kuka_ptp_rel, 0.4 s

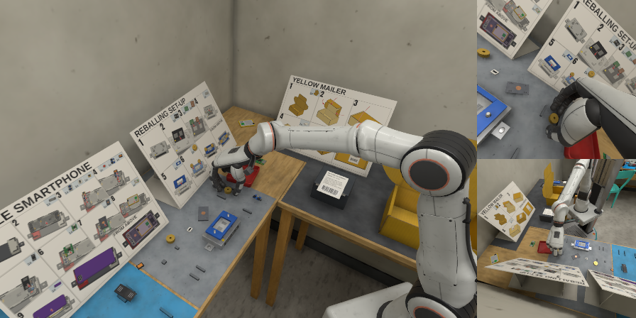R joints -28 18 97 11 36 -41, 611 358 21, -1 0 -100, 70 71 -1, 37, tips 21 38 177, 34 96 178, 9 96 178, -14 57 94, -30 56 85. Torso joints 361. Camera -94 544 752, 74 -23 -63, -28 -96 2

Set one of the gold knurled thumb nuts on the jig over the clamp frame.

PTP_REL {A1 0.05, A2 0.05, A3 -0.07, A4 0.01, A5 0.05, A6 -0.07}
GRIP(20.2)
SET_thumb({thumb_x 0.0, thumb_y 5.4, thumb_z -0.8})
SET_index({index_x 0.0, index_y -6.3, index_z 0.0})
SET_middle({middle_x 0.0, middle_y -5.6, middle_z -0.3})
